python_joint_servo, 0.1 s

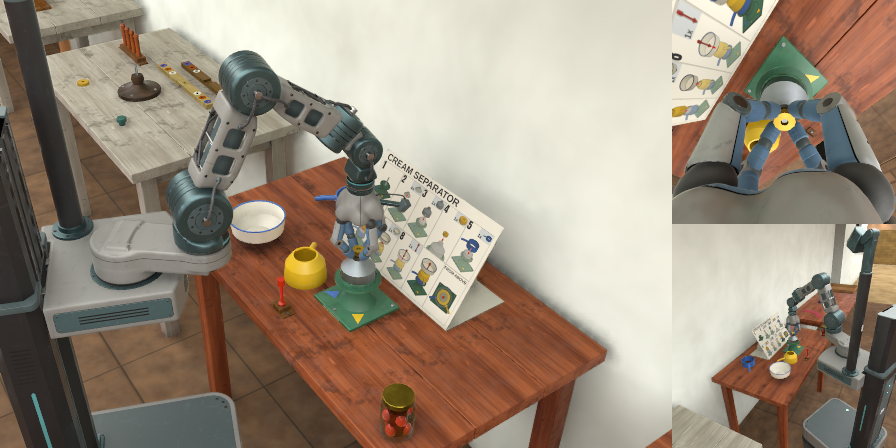R joints 19 -29 19 117 0 45 173, 554 1 157, -1 0 -100, -96 -29 1, 21, tips 0 -19 155, 20 0 156, 0 20 156, -19 0 156. Torso joints 553. Base. Camera 197 -1358 1216, 18 80 -58, 98 -22 0
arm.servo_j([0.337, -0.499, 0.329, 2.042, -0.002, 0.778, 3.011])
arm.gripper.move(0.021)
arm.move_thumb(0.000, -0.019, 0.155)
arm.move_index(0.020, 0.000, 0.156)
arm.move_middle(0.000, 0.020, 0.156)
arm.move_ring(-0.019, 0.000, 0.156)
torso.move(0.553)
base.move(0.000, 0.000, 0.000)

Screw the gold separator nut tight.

arm.servo_j([0.338, -0.499, 0.328, 2.039, -0.001, 0.779, 3.005])
arm.gripper.move(0.022)
arm.move_thumb(0.000, -0.022, 0.155)
arm.move_index(0.023, 0.000, 0.156)
arm.move_middle(0.000, 0.023, 0.156)
arm.move_ring(-0.021, 0.000, 0.156)
